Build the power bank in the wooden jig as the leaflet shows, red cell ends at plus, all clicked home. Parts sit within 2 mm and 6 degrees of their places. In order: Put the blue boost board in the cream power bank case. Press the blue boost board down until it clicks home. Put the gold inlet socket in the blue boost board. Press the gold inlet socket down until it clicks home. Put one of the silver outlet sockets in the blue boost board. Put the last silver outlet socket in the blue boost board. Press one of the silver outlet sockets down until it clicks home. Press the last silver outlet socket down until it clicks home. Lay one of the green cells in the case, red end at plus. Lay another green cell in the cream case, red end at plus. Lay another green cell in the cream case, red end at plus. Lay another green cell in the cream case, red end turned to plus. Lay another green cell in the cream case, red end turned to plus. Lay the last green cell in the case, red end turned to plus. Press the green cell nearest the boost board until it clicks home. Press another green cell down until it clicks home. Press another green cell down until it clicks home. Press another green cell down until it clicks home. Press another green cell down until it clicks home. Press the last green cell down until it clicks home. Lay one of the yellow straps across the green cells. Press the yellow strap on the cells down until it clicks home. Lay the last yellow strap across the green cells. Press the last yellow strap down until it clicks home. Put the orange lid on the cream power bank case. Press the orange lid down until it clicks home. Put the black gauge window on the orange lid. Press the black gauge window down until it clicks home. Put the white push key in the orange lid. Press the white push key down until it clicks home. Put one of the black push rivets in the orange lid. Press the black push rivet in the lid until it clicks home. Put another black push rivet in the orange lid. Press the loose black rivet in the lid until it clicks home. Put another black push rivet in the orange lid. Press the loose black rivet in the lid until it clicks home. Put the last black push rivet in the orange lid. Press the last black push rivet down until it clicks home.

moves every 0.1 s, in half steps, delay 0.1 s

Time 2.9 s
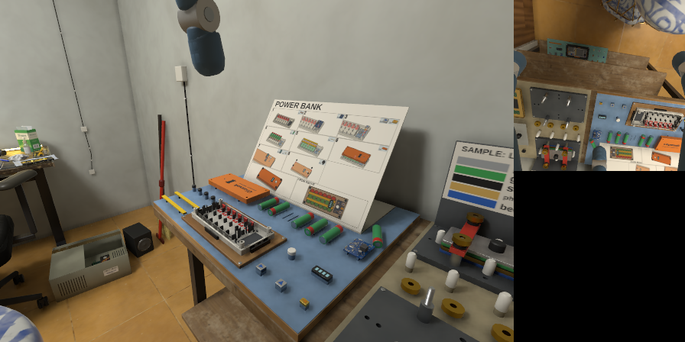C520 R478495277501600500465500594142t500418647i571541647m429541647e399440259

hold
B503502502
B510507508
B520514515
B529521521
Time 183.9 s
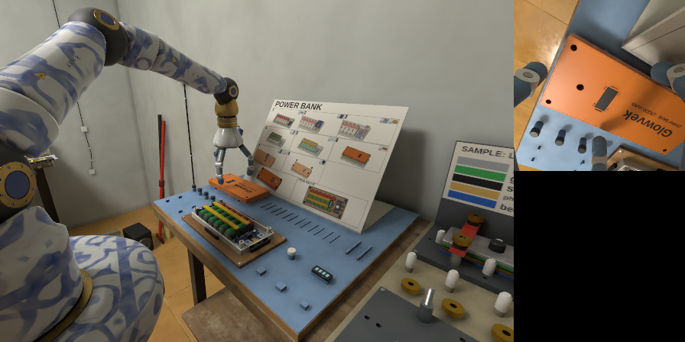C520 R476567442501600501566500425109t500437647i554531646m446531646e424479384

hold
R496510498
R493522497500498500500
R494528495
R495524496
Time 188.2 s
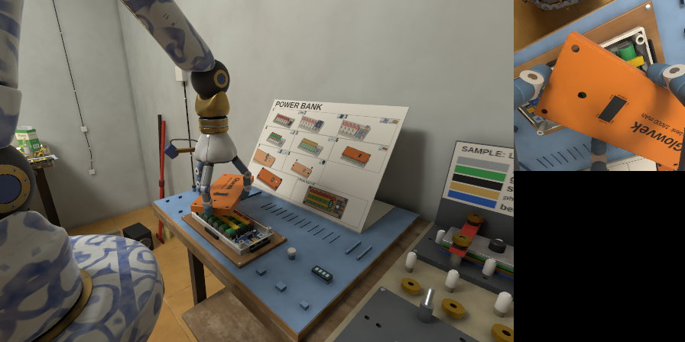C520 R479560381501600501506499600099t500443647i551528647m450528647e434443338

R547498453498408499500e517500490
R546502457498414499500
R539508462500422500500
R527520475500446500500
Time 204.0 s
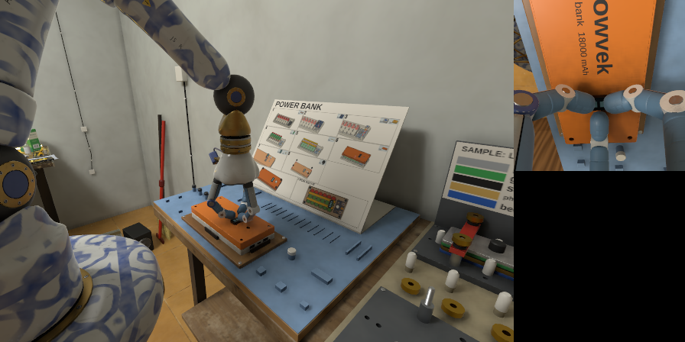C520 R488567372500600500599500515009t500487632i511506633m489506632e429451356

R501504498t500504500i495498500m504497500
R500514500t500504500i495498500m504497500
R500522500t500505500i496498500m504498500
Rt500501499i497499498m503499498
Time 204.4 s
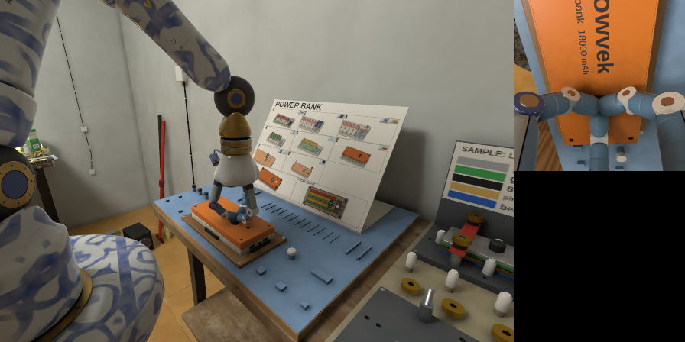C520 R488568372501600500599499515000t500492632i507504633m493504633e430451357

R498518499500500500500t500511492i485492487m515492487
Rt500519483i475486473m525486473
Rt500524479i471483465m529483465
R499508502t500521482i473485469m527485469
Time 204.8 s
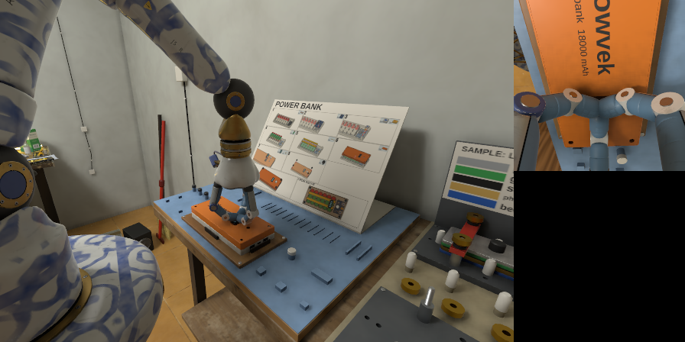C520 R488569372501600500599499515000t500494630i506503630m494503630e430451357

R499498502t500514489i481489481m520489481
R506488496t500501498i495497496m505498496
R526484481500498500500t500490502i508505502m492505502
R551488464t500494502i505503502m495503502
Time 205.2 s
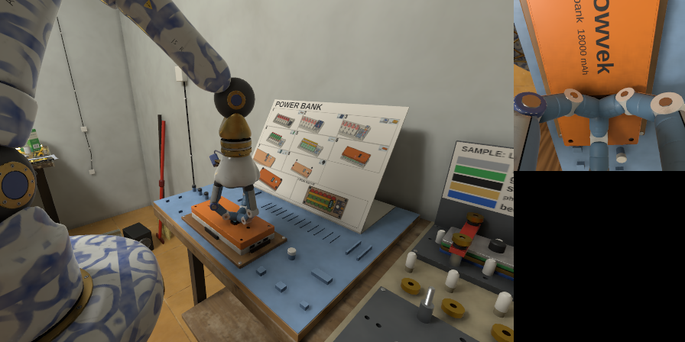C520 R489568371501600500599499515000t500493631i506503631m494503631e431451355

R578498447500496500500t500491502i509506502m491506502
R589504439500496500500t500491501i510506501m491506501e566518510
R587508438500496500500m492505500e568522510
R571512448t500495500e561522505
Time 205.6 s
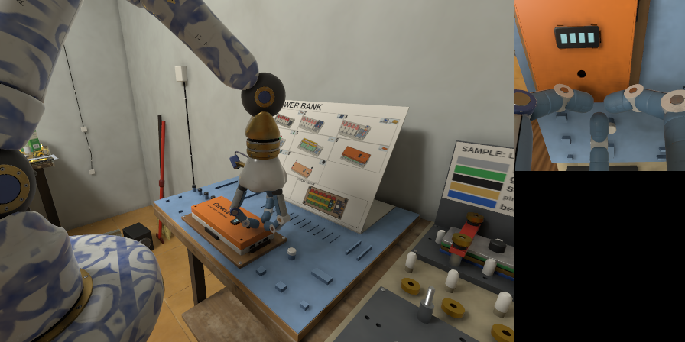C520 R503567361500600500598500518016t500483633i514508632m486508633e440453356

R548520467501498498500e546520505
R523522484
R509514495
hold
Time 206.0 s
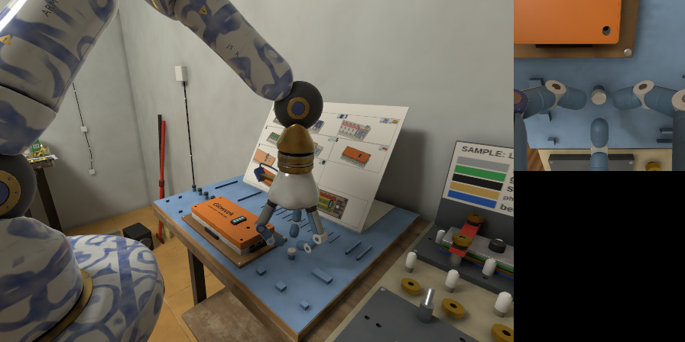C520 R514571353500600501598499519028t500478633i519511632m481511632e451458358

hold
hold
R498508499
R498518499
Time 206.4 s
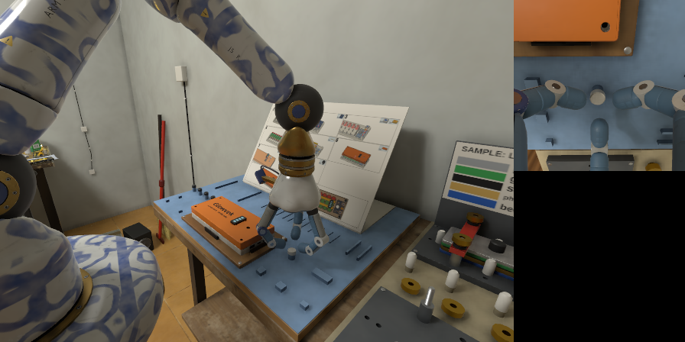C520 R515572353501600501598499519028t500478633i519511632m481511632e451458358

R498522499
R499520497
R501512498
R500504500
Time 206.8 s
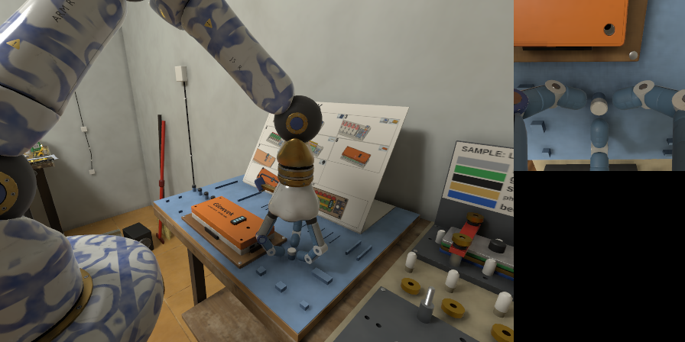C520 R515576353501600500598499519028t500478633i519511632m481511632e454459359

hold
Rt500504500i498499500m502499500
Rt500506500i496498500m504497500
hold
Rt500505500i496498500m504497500
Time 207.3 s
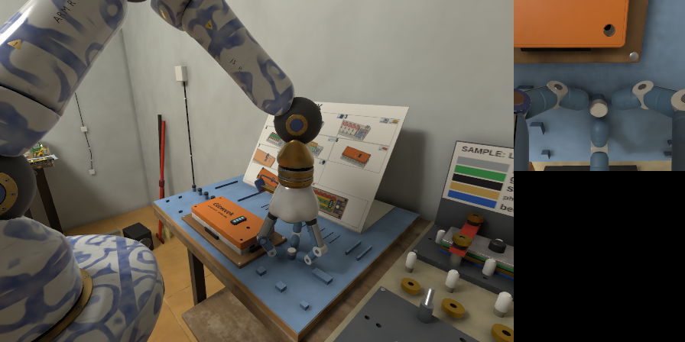C520 R515576353501600501598499519022t500482633i517510633m483510633e454459359

Rt500504500i496497500m504498500
Ri496497500m504498500
Rt500500499i499499499m501500499
Rt500501498i498499498m503498498
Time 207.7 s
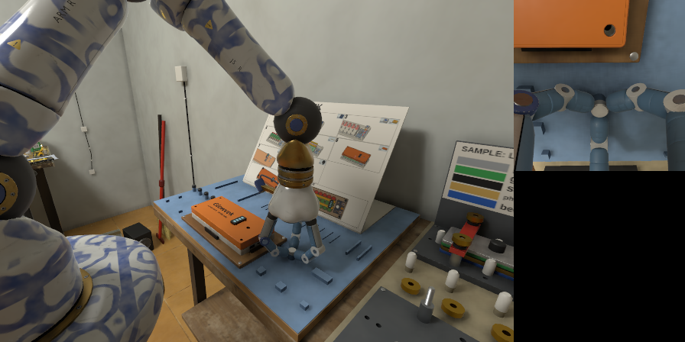C520 R514576353501600501598499519013t500486633i513507633m487507633e453459359

hold
Rt500503498i497499498m503498498
Rt500503499
hold
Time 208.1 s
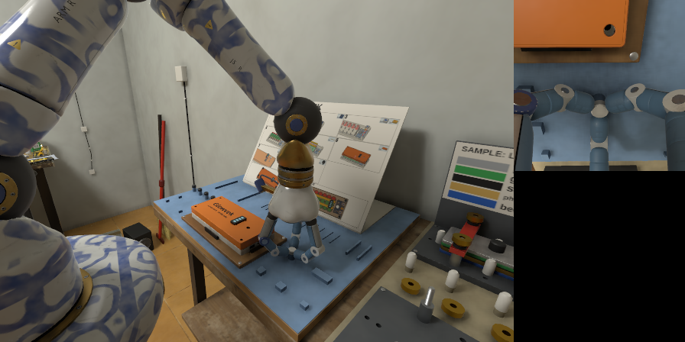C520 R515576353501600501598499519013t500486632i513507632m487507632e454459359

hold
R500486500t500502499i497498499
R497472503
R476460514
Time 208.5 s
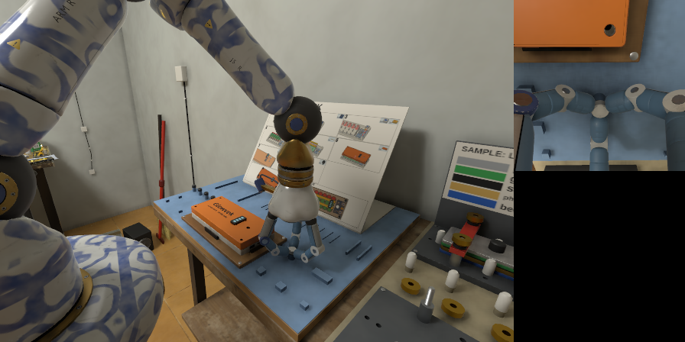C520 R515575353501600500598499519012t500487632i513507632m487507632e453459358

R453456527
R425462545
R411476552e421472485
R424492543
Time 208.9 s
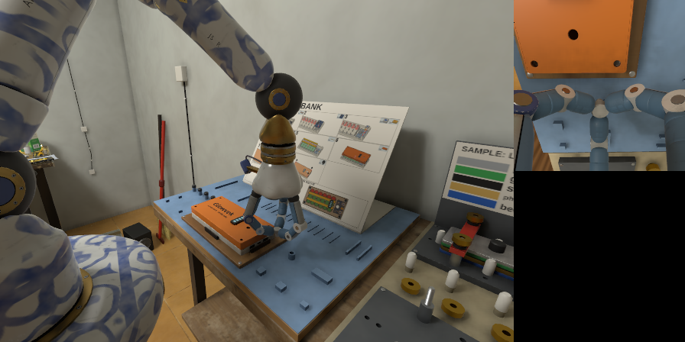C520 R502566360501600501598499519012t500487632i513507632m487507632e437451354

R450504528
R479506513i498499499
R494502504t500501500
hold
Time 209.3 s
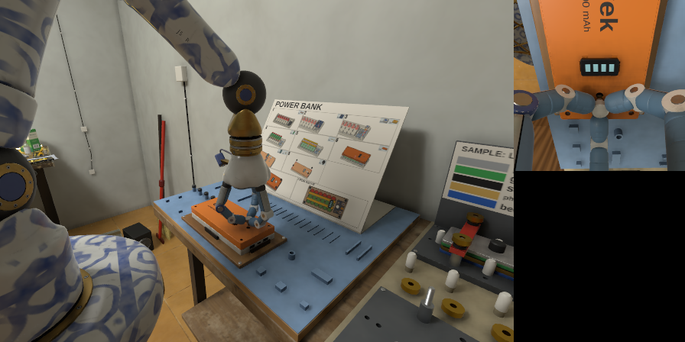C520 R493566366501600501598499519012t500487632i513507632m487507632e433450353

hold
hold
R500506500
R500510500
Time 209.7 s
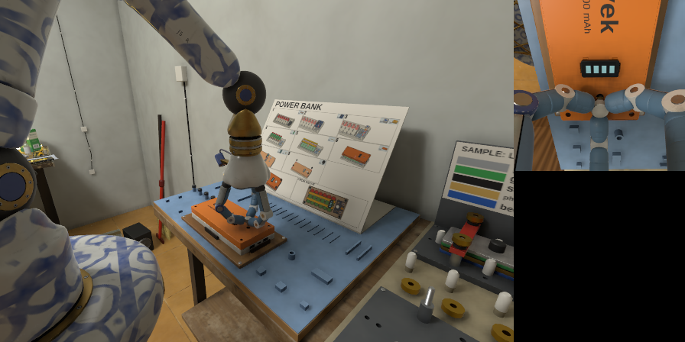C520 R493566366501600501598499519012t500486633i513507632m487507632e433450353

R500510500501500498500
R500510500
R500512500
R500512500
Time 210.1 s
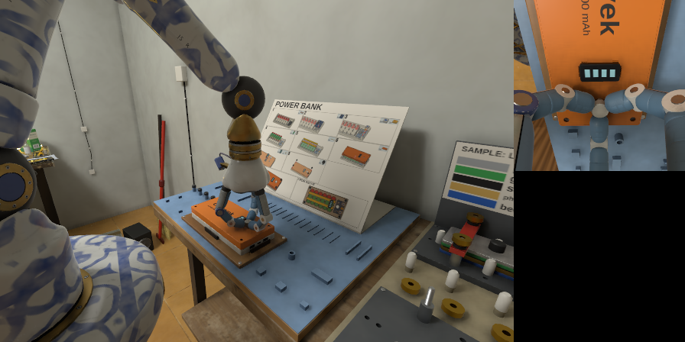C520 R493568366502600501598498519012t500486633i513507632m487507632e434451354

R500508500
R500498500
hold
hold
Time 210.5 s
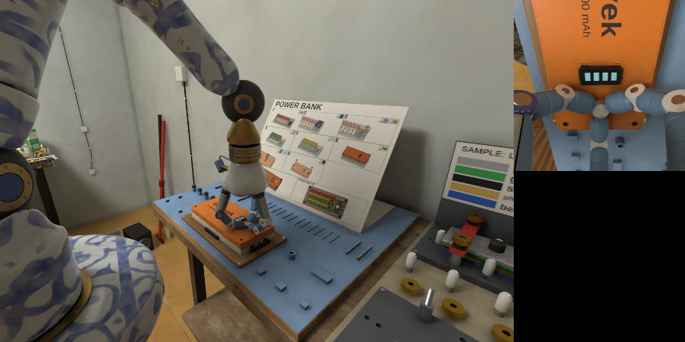C520 R493569366502600501598498519012t500486633i513507632m488507632e434451355

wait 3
Ri499499499m501499499
Rt500501500i499500500m500499500
Rt500499500i501500500m499500500
Rt500498500i501501500m499501500
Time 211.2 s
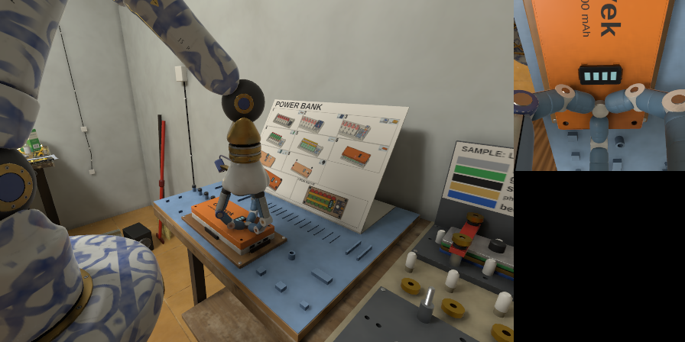C520 R493569366502600501598498519013t500486633i513507632m487507632e434451355

Rt500497500i502501500m498501500
Rt500497500i503502500m498502500
Rt500496500m497502500
Rm499501500
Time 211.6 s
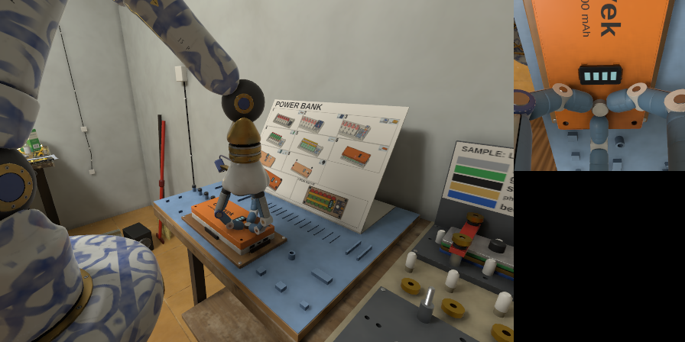C520 R493569366502600501598498519018t500483633i515509632m485509632e434451355

hold
hold
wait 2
R500488500
R500480500t500503500i498499500m502499500
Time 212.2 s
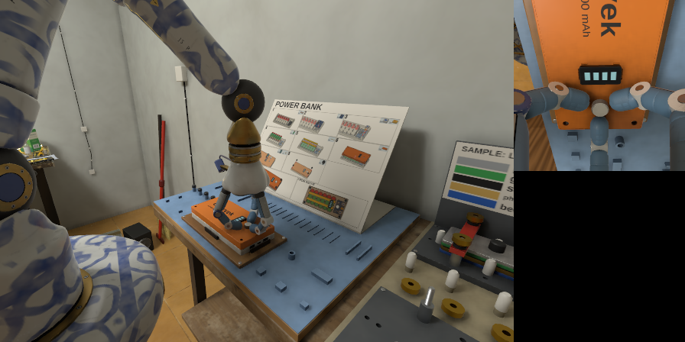C520 R493569366502600501598498519022t500481633i517510633m484509632e434450354

R500484500t500506500i496498500m504498500
R500494500499500502500
R502500501t500505500i496497500m504498500
Rt500504500i496497500m504498500
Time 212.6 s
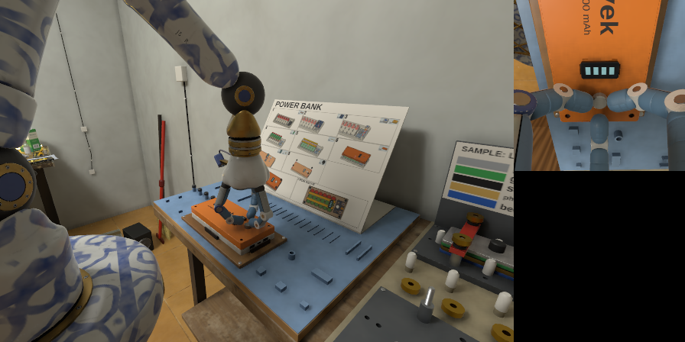C520 R493567366501600501598499519013t500486633i513508633m487507632e433450353

Rt500504500i496497500m504498500
Rt500504500i495498500m504497500
Rt500504500i495498500m504497500
R500502500t500505500i495498500m504497500
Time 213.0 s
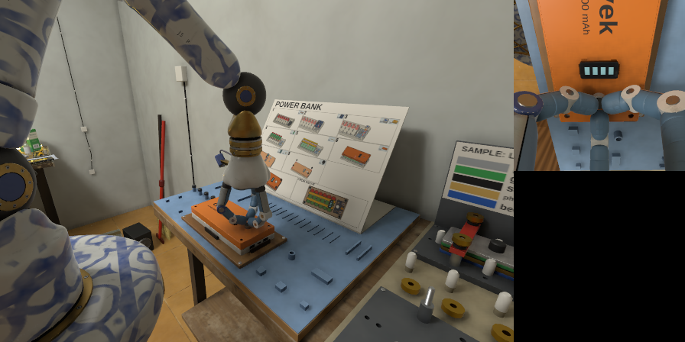C520 R493567366501600501598499519003t500491633i509505633m492505632e433450353

R500510500i495497500m504498500
R500518500t500502499i497498498m503498498
R500516500t500507495i491494493m509495493
Rt500516487i479488480m521488480
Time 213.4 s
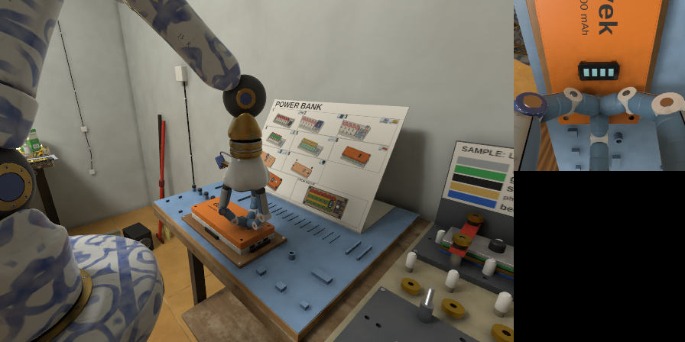C520 R493568366501600501598499519000t500493633i507504633m493504633e434450354

Rt500524479i471483466m529484466
Rt500523479i472483465m528484465
R499508497m528484466
R499500497t500516486i478486476m522487476
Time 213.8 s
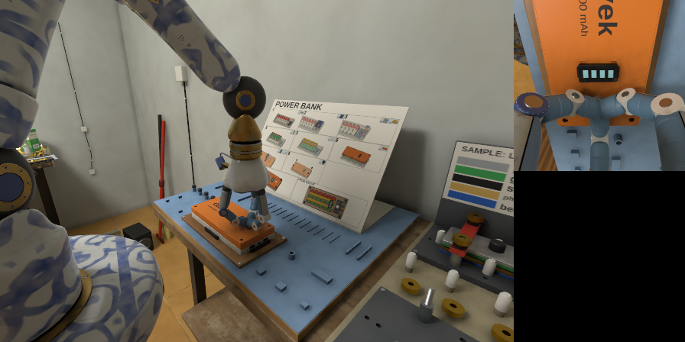C520 R493568366501600501598499519000t500495631i505504631m494504631e434451354

R497490501t500505496i491494492m509494492
R487486518499494502500t500492501i505502500m495502500
R477486542500486500500t500495501i503501501m497501501
R464496567498478499500t500491502i507504501m493504501
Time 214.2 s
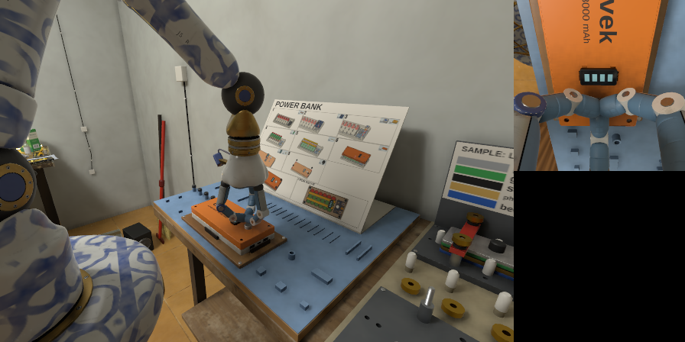C520 R491566370501600501597499524002t500490631i508505631m492504631e431450353

R452502584500472500500t500496501i504502501m497502501e468510523
R446506592500470500500t500494501i506503501m494504501
R445506594500470500500t500498500i502501500m498502500
R447506595500468500500t500495500i505503500m495503500
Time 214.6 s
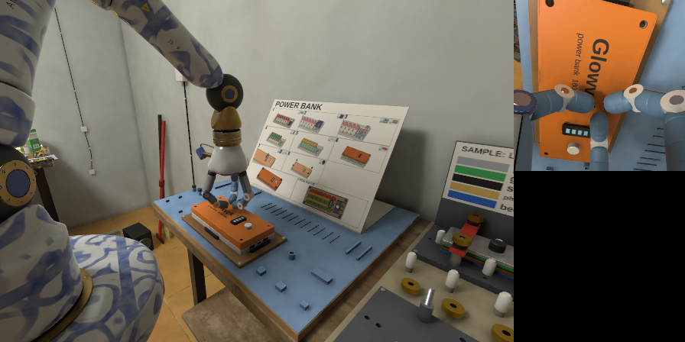C520 R480567389501600500590499544014t500484633i513507633m487508632e424453359

R448506593502468501500m496502500
R452506584502472501500
R459508572502476501500
R472510553502484501500e488520523
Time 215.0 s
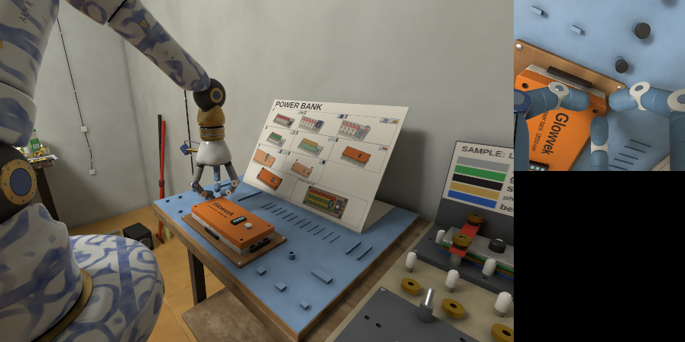C520 R470568408501600500578499562022t500481632i517510632m483510632e420457364

R484512532502490501500e492516518
R492508514
R498502504
hold
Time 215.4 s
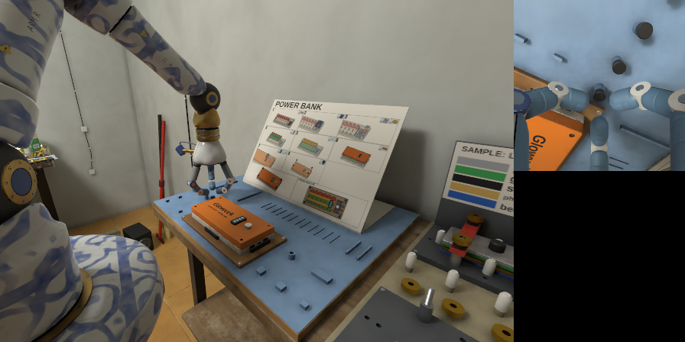C520 R467570412501600500575499566023t500481632i517510633m483510632e419459367

hold
R500512500
R500524500
R500526500
R501522498
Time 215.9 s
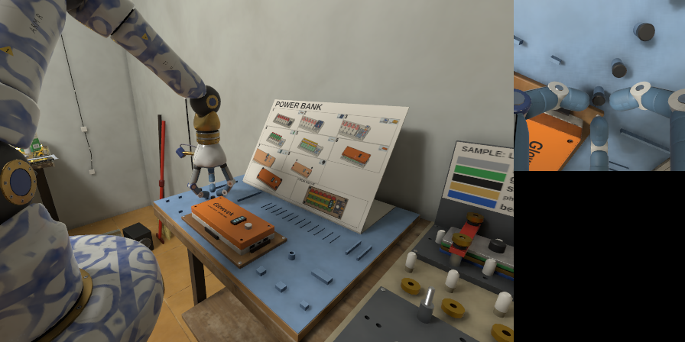C520 R467573412501600500575499566023t500481632i517510633m483510632e420460368

R501514498
hold
hold
Rt500503500i498499500m502499500
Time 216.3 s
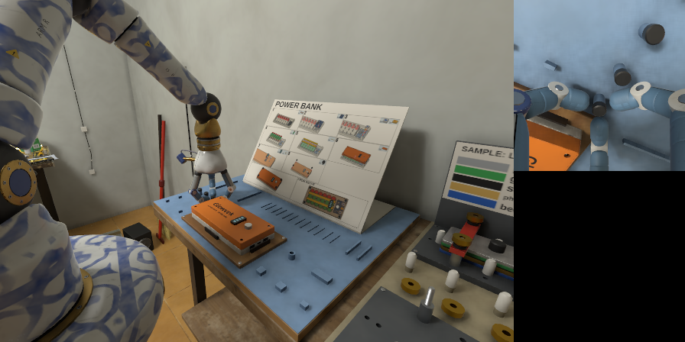C520 R467576412501600501575499566023t500481632i517510633m483510632e420461370

Rt500505500i496498500m504498500
Rt500505500
Rt500504500i496497500m504498500
Rt500504500i496497500m504497500
Rt500500499i499499499m501499499
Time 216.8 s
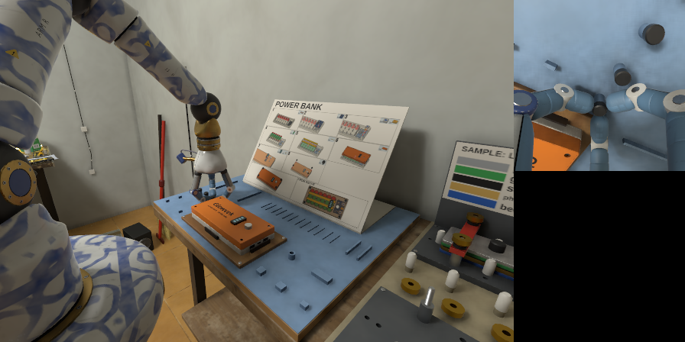C520 R467576412501600501575499566014t500486632i513508633m487508633e420461370

Rt500501499i497499498m503498498
hold
Rt500502499i497499499
hold
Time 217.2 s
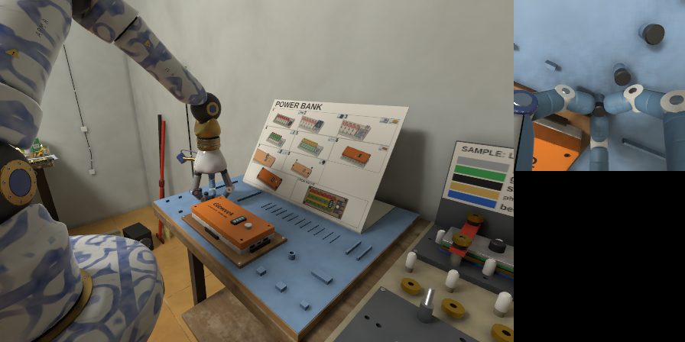C520 R467576412501600501575499566010t500487632i511507632m489506632e420461370

Ri498498499
hold
hold
R500484500
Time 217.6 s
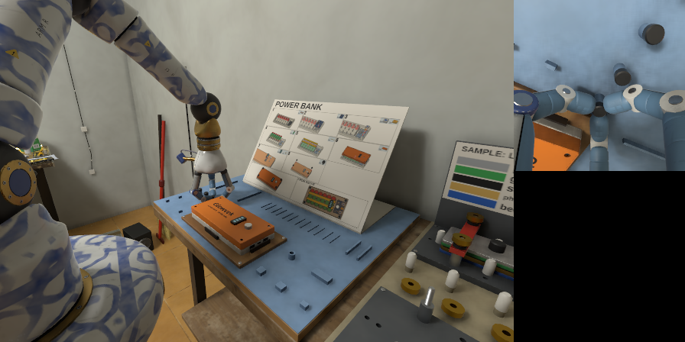C520 R467576412501600501575499566010t500487632i511506632m489506632e420461370

R501466498
R510452487
R525448469
R548464442
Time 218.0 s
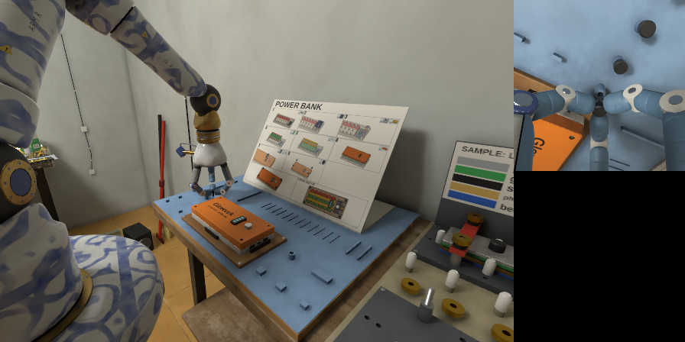C520 R469568410501600501575499566010t500487632i512506632m489506632e421456364

R567484418e533478471
R578494408m502499500e537484475
R579494406e542486475
R577496405e546488476
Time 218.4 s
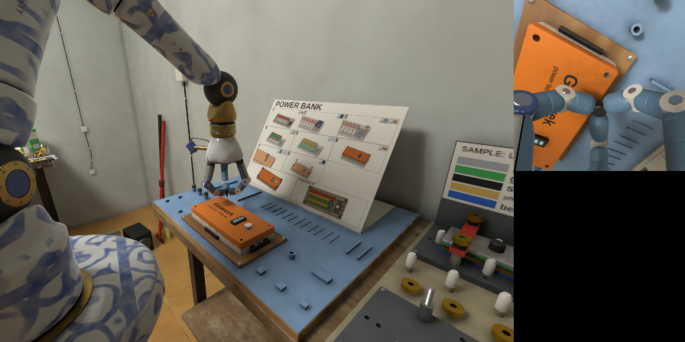C520 R483564393501600501575499566010t500487632i512506632m489506632e429452357

R576496407t500502499e544492480
R571496415i497498498m502499498e542496484
R562498425e539500487
R544506445e530504496
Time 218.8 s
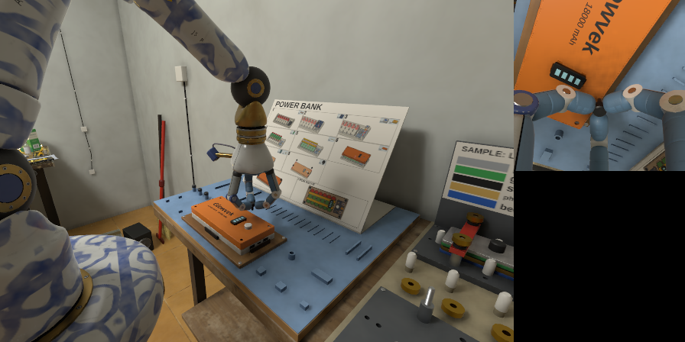C520 R499564374501600501575499566010t500487632i511506632m489506632e438451353

R527512468i498498499m502499499
R513508486
hold
R500500500500502500500
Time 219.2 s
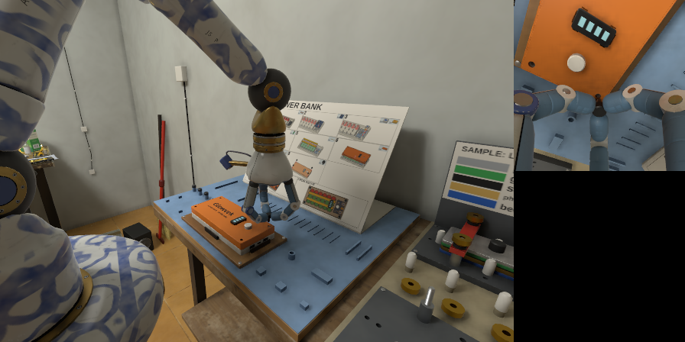C520 R504565367501600501575499566010t500487632i512506632m489506632e442452353

hold
hold
R498504499
R498508499
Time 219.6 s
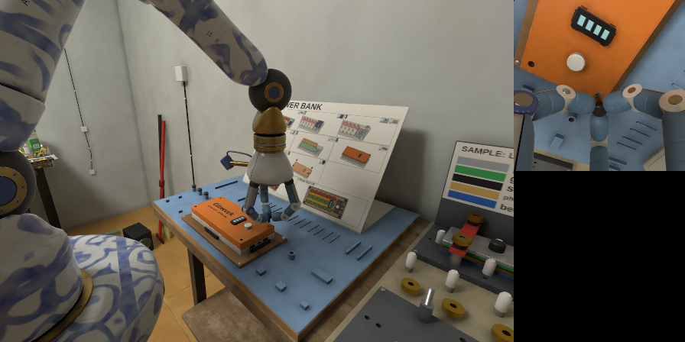C520 R504565367501600501576499565010t500487632i512506632m489506632e442452354

R500512500
R500512500
R500510500
R500510500
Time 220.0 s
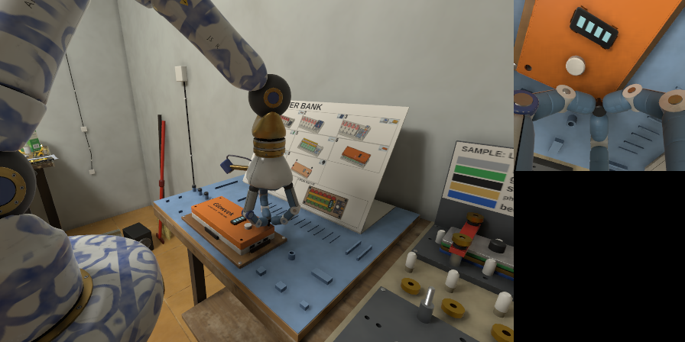C520 R504568367501600501576499565010t500487632i512506632m489506632e443453355

R500510500
R500506500
hold
hold
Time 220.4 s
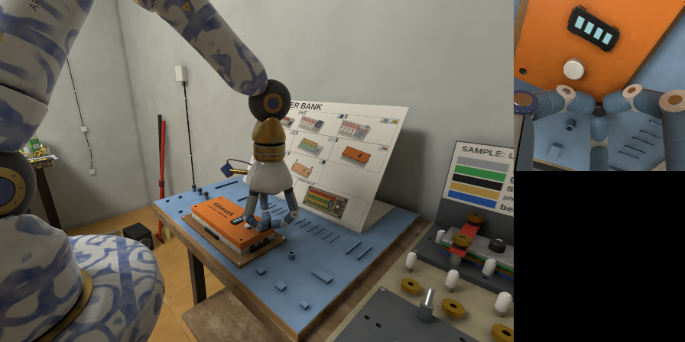C520 R504570367501600501576499565010t500487632i512506632m489506632e443453355

Rt500501500i498499499m501499500
Ri499500500
Rt500499500i501500500m499500500
Rt500498500i502501500m499501500
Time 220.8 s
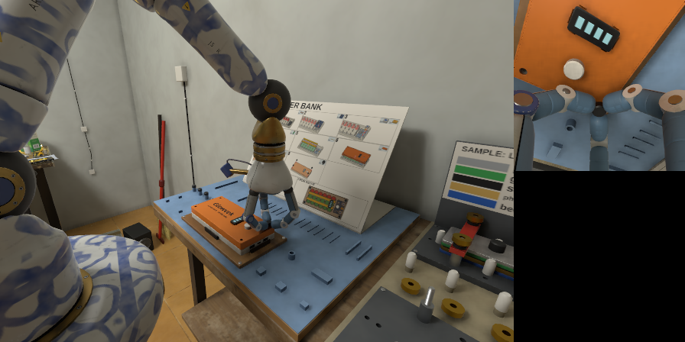C520 R504570367501600501576499565010t500487632i512506633m489506633e443453355

Rt500497500m498501500
Ri502501500m498501500
hold
Rt500499500m499501500
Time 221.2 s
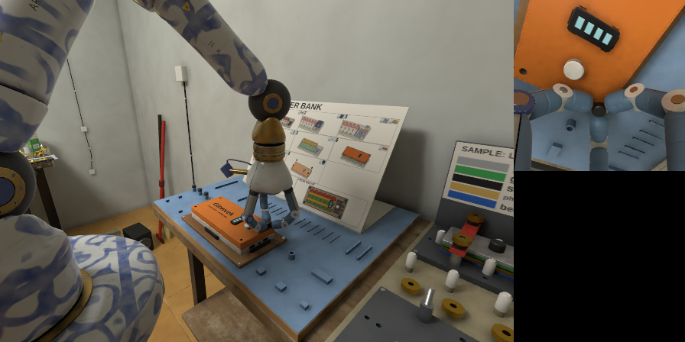C520 R504570367501600501576499565014t500484632i513507632m487507632e443453355

hold
hold
R500488500
R500478500t500503500i498500500m502499500
R500482500t500505500i496498500m504498500
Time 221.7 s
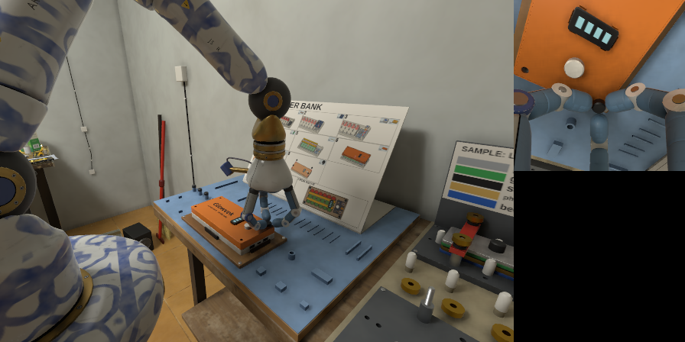C520 R504567367501600501576499565015t500484632i514507632m486508632e442452354

hold
Rt500504500i496498500m504498500
Rt500504500i496498500m504498500
Rt500504500i496498500m504498500
